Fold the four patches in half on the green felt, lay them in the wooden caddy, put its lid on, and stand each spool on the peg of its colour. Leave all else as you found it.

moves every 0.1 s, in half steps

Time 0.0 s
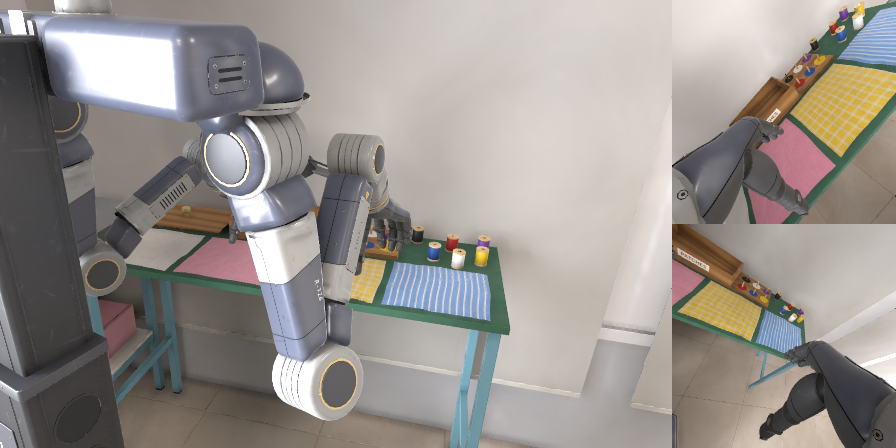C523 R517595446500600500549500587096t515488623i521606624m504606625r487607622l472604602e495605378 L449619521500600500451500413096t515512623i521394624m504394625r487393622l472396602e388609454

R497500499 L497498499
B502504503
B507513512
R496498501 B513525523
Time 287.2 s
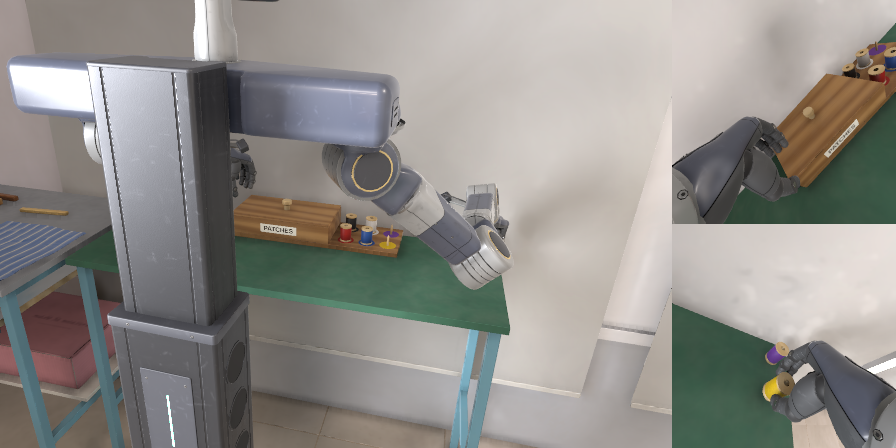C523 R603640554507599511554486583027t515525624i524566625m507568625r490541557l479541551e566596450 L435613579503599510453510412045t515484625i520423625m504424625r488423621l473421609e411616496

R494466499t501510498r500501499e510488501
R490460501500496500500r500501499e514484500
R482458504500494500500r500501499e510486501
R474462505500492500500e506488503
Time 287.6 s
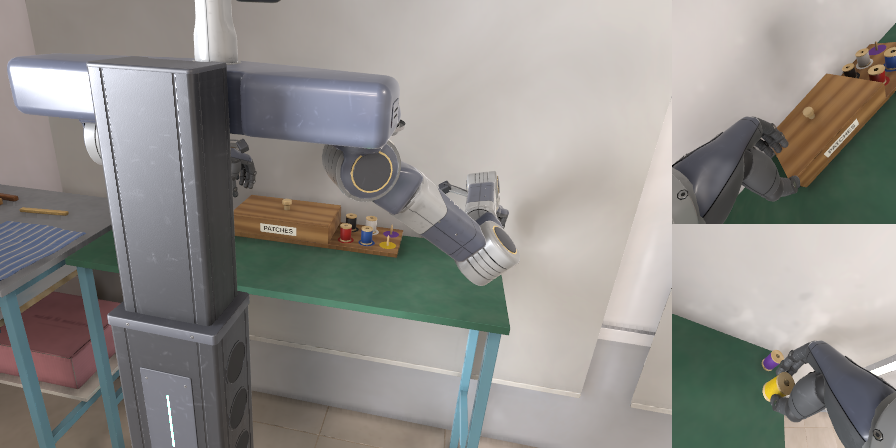C523 R601633554507599512552486584027t515525624i524566625m507568625r490542556l478541551e568593449 L435613579503599510453510412045t515484625i520423625m504424625r488423621l473421609e411616496

R463468508500492500500i499494498m499495498e504492504
R449478512500490500500e501498506
R432484518500488500500e495504511
R414486522500486500500e492506515
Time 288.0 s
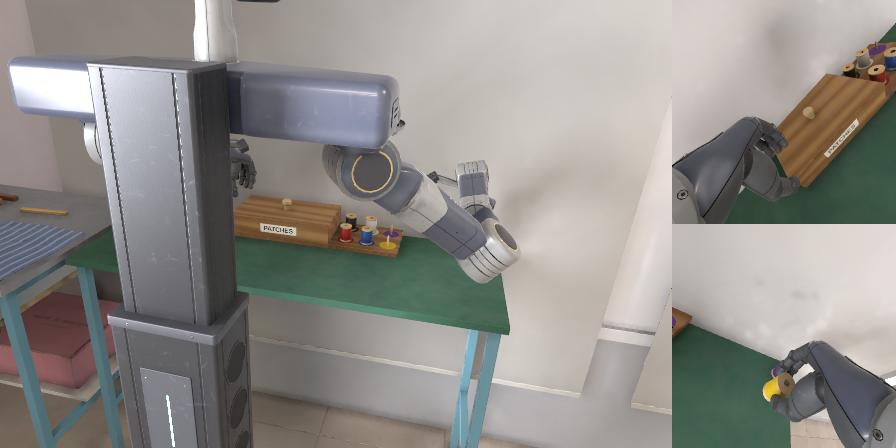C523 R590627557506599512545486588027t515524624i523565625m506567625r490543556l478541551e568593450 L435613579503599510453510412045t515484625i520423625m504424625r488423621l473421609e411616496

R404490523500486500500e490506521
R400492523500488500500e487506526
R400496525500488500500e485506530
R404498525500486500500e485504532
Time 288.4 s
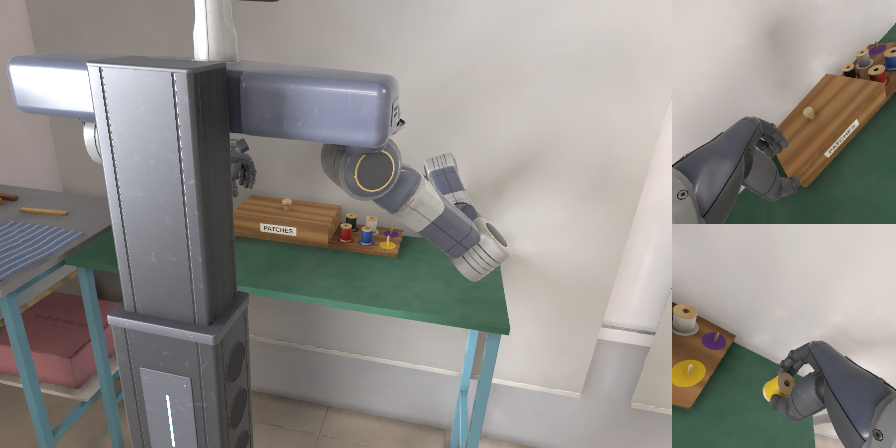C523 R572626562506599513537486592027t515524624i523565625m506567625r490543556l478541551e566594455 L435613579503599510453510412045t515484625i520423625m504424625r488423621l473421609e411616496

R406500523500486500500e485504532
R408502522500488502500e484504534
R416502522500488502500e484502534
R429504516500488500500e487500528
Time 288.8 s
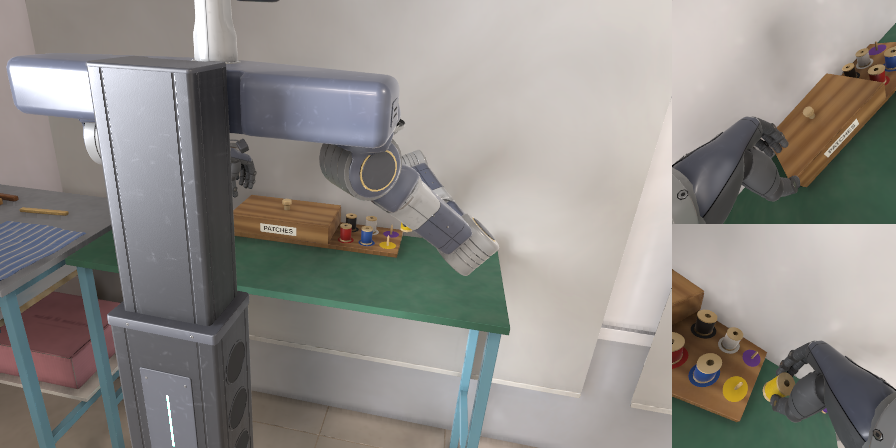C523 R549627569503599513527486595027t515524624i523565625m506567625r490543556l478541551e562595462 L435613579503599510453510412045t515484625i520423625m504424625r488423621l473421609e411616496

R449506512500490500500
R467506508t500511498
R478508502502498500500
R484510502
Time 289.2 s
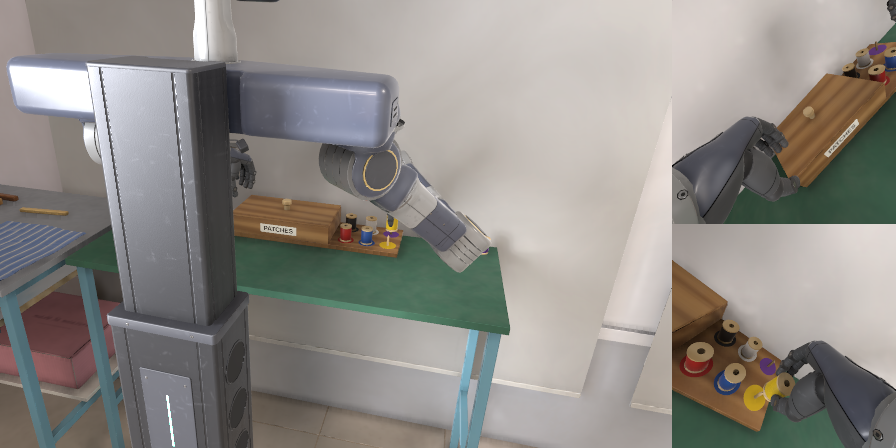C523 R541628571503599514523486596027t514524624i523565625m506567625r490543556l478541551e560596465 L435613579503599510453510412045t515484625i520423625m504424625r488423621l473421609e411616496

R490512501
R494512501
R496508498
R498504498
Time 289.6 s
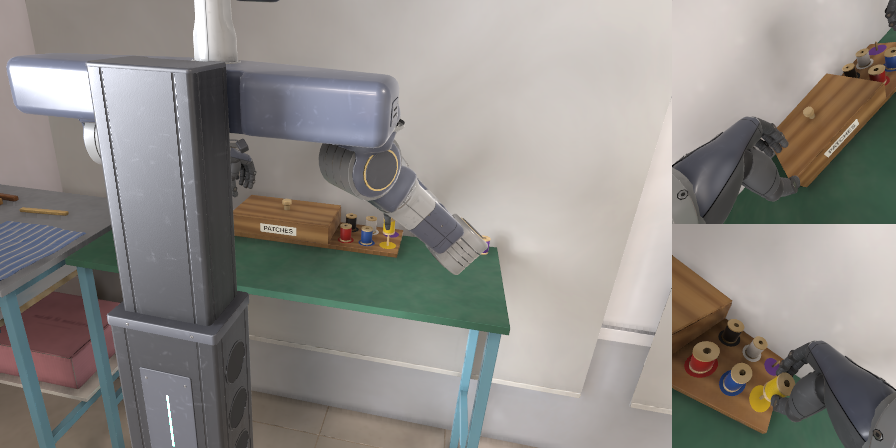C523 R539631571503599514523486596027t514524624i523565625m506567625r490543556l478541551e559597465 L435613579503599510453510412045t515484625i520423625m504424625r488423621l473421609e411616496

hold
hold
hold
R498498498498500500500
R498500498496500500500
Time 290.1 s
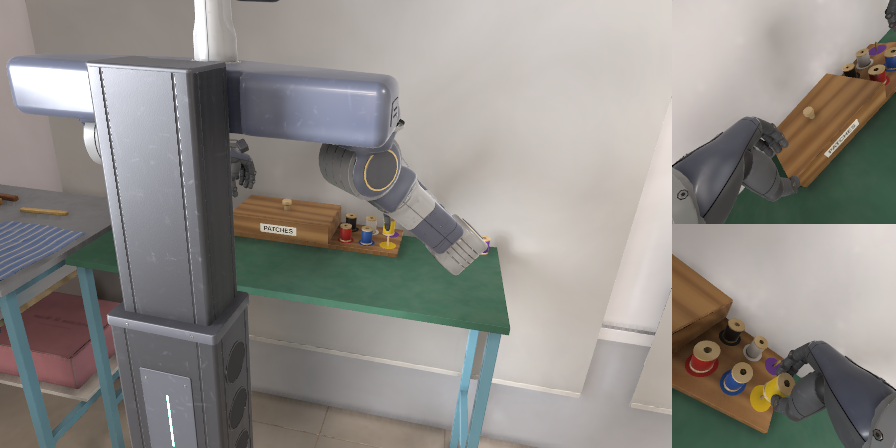C523 R539631571503599513523486596027t514524624i523565625m506567625r490543556l478541551e559597465 L435613579503599510453510412045t515484625i520423625m504424625r488423621l473421609e411616496

R500502498496500500500
R500504498496500500500
R500506498
R500510498
